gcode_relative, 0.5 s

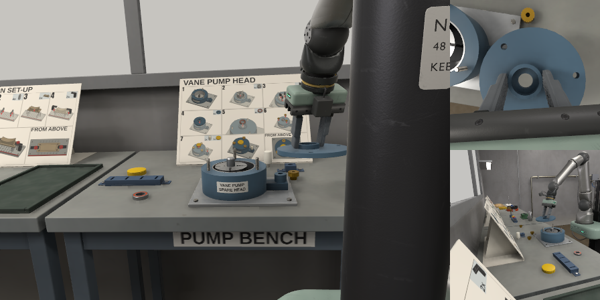R 468 105 125, 30 8 -95, 24 -97 -1, 47. Camera -237 225 272, 97 9 -22, 8 -100 -4

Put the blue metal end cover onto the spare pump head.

G91 G1 X22.7 Y113.8 Z19.2 A-0.7 B-2.2 C-31.9 S36.8
